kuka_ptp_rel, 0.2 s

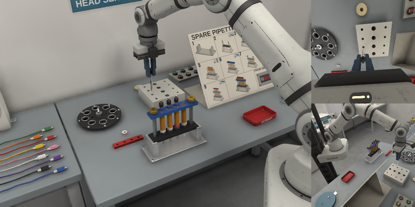R joints 35 47 68 1 65 11, 611 -379 147, 0 1 -100, -72 -70 -1, 13. Torso joints 484. Base. Camera 234 622 665, 29 -80 -52, -95 -31 -6

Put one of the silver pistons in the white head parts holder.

PTP_REL {A1 0.09, A2 0.31, A3 -0.16, A4 0.00, A5 -0.14, A6 -0.09}
GRIP(8.0)
